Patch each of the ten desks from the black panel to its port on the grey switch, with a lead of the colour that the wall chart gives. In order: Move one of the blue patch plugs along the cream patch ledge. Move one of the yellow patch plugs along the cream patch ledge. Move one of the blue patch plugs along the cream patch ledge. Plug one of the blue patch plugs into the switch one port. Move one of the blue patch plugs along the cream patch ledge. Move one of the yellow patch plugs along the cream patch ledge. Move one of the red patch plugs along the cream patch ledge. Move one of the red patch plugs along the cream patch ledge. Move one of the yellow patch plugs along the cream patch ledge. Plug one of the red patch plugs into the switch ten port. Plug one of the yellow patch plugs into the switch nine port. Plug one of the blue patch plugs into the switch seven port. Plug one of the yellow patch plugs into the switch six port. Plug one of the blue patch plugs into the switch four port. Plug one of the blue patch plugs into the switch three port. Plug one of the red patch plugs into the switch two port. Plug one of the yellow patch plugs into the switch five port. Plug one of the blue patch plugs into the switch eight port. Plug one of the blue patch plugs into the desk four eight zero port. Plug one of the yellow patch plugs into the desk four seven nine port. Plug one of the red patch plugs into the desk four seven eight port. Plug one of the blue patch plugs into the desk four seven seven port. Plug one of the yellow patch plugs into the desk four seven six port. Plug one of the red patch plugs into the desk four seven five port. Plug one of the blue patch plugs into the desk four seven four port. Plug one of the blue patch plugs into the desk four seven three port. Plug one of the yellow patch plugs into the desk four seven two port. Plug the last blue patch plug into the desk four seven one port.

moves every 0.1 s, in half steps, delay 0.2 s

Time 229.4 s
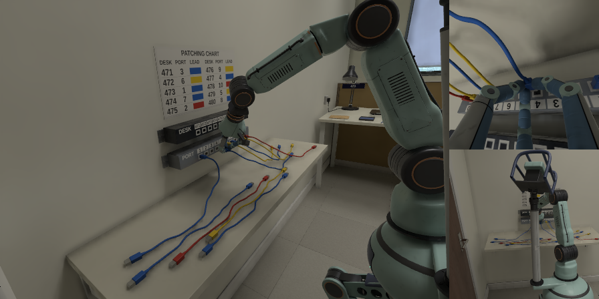C519 R498568456478585548403477496008t500493646i517511644m492506647e588478404

R496502506500492511500
R496502506500492511500
hold
R499500503499498503500
R498500501
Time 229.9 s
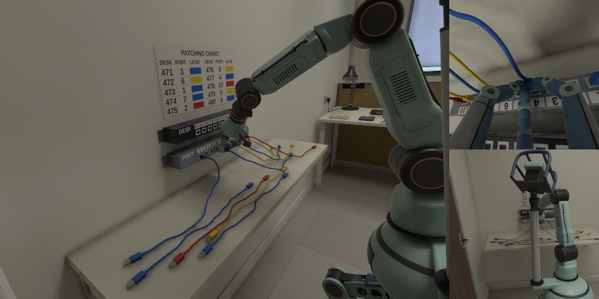C519 R497568458468583546405469490008t500493646i517511644m492506647e591477404

R500500500
hold
R497500503
R494500505499500503500
R492502506
R494500505
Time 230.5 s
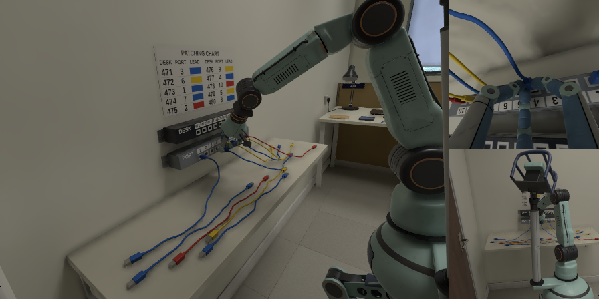C519 R497568458467583546406468490008t500493646i517511644m492506647e591477404

R494500505
R493500503
R491500504t500498501m501497500
R491500504m501496500
R491502504t500499501m502496500
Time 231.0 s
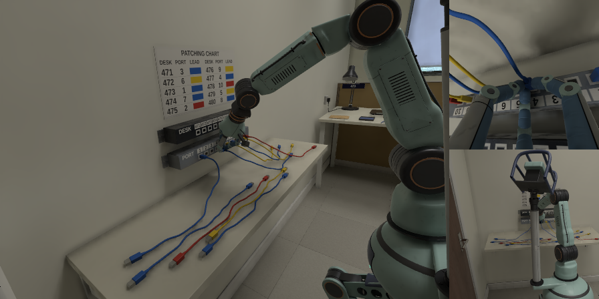C519 R495568459467583545406467490008t500493646i517511644m493506647e590478405

R492502506t500504499m502499500
Rt500509497m502503500
R494502505t500514494m502507500
R499502503
R502502499t500505498m500504501
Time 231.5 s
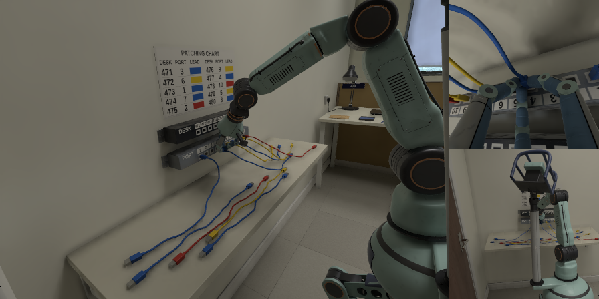C519 R494568460466583545406467490009t500487649i517505643m493500646e588478405

Rt500507496m500505501
R500502500t500509494m501506501
Rt500511492m502508501
Rt500513490m502509500
Rt500515491m503509500
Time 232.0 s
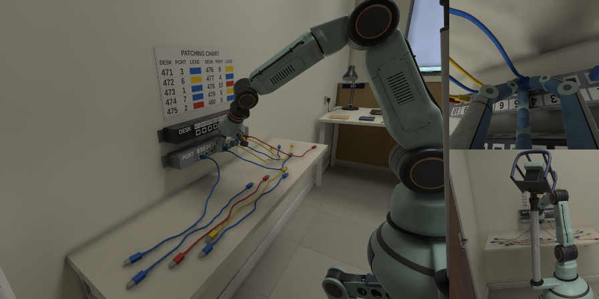C519 R494568459466582545406467490008t500489648i516507644m492503647e589478405

hold
hold
hold
hold
R496500502
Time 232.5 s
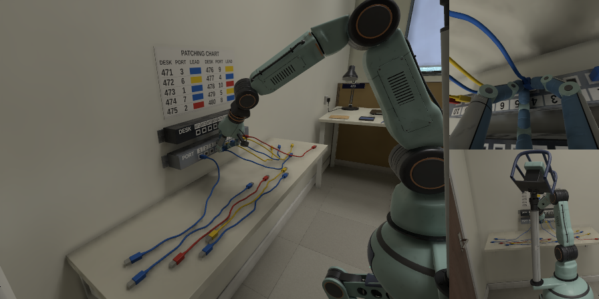C519 R495568459466582545406467490008t500492645i517509644m492505646e589478405

hold
R495500502
R491500504
R490500507
R490502507
hold
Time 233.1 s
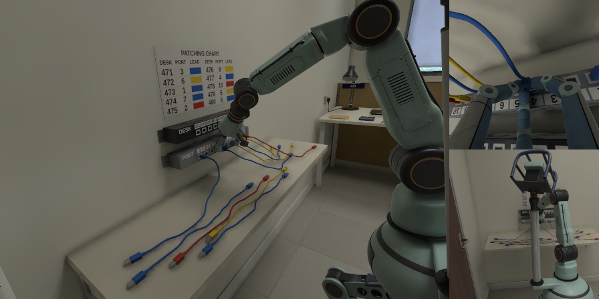C519 R494568459467583545406467490008t500492646i517509644m492505646e589478405

R493502503
R496502502
R499502498
R499502498
hold
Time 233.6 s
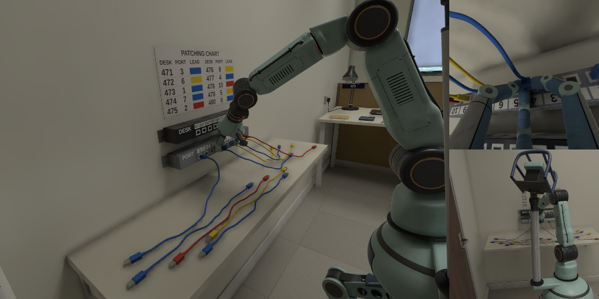C519 R494568460466583545406467490009t500492646i517509644m492505647e588478405

hold
hold
Rt500500502i505503500m503497500
Rt500499503i508505499m504496499
Rt500500503i509505499m505495499
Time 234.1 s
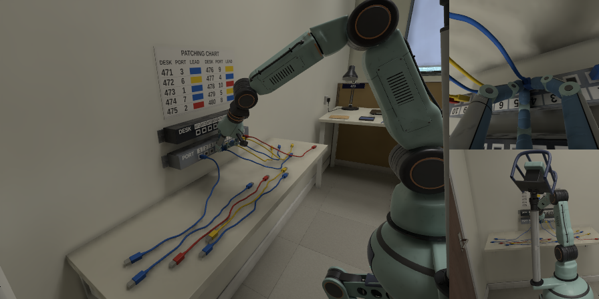C519 R494568460466582545406467490009t500492646i517510644m491505647e589478405

Ri505503500m505496498
Rt500502499i499499501m505498498
Rt500502498i495497501m504499497
Rm504500496
Rt500501498m502502497
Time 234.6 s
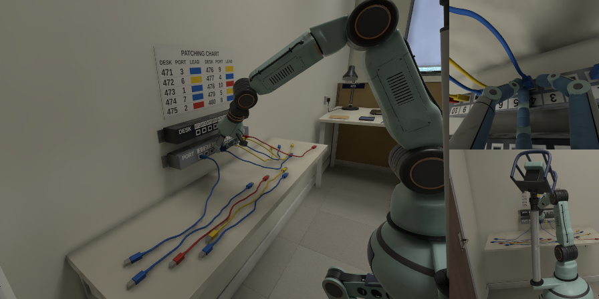C519 R494568460466582546406467490014t500491649i525514644m494503647e589478405

Rm502502497
Rm502502498
Rm503502500
Ri499499500m503501502
R501500497t500502499m505500501
R507498497499502503500i498499499m505500501
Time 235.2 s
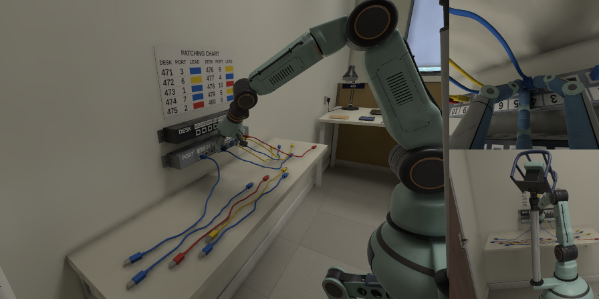C519 R494568460466582545406467490011t500491647i520512644m493504645e589478405

R513498494495504504500t500503499
R519500489488506508500t500503499i497498498m505498499
R524504485482508513500m504496497
R521508488478508514500t500499500i500499500m498498498
R515512493475506513500m494499499
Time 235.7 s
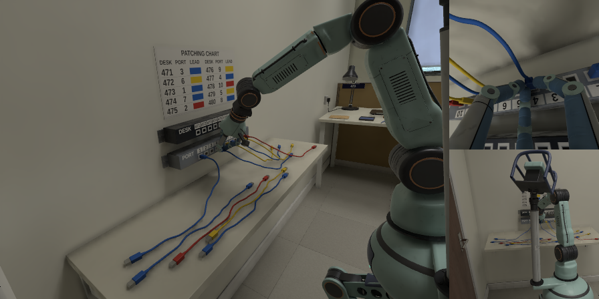C519 R497568458464583542408462496009t500493646i519511643m494506649e593476404

R505516498473504512500i502501502m498499498
R501516502475504513500i501501502m501499499
R497514499487508510500i501500502
R495514494497510508500i500500502m502500500
R493512490502508505500
